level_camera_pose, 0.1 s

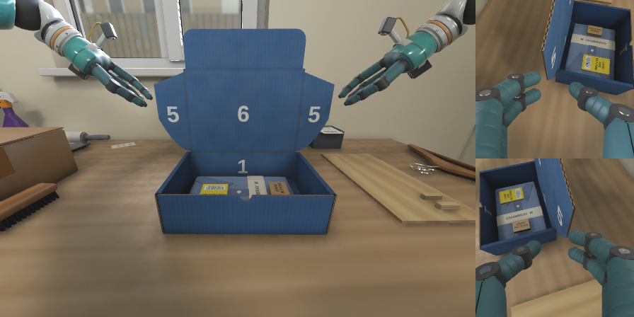R 255 30 439, -70 69 18, 24 -2 97, 32, tips 0 -25 145, 12 24 146, -12 24 147. L -225 35 453, 71 69 15, 18 3 -98, 33, tips 0 25 145, 12 -24 147, -12 -24 147. Base. Head 0 22. Camera 1006, 0 38 93, 100 0 0
R564508360430569518524498597032t500500500i500500500m500500500 L444509363571569515518503402033t500500500i500500500m500500500 B500500500 E500500

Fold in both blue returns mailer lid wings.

R563508363430569519524498597032t500499500m500501500 L444509365571569515518503402033
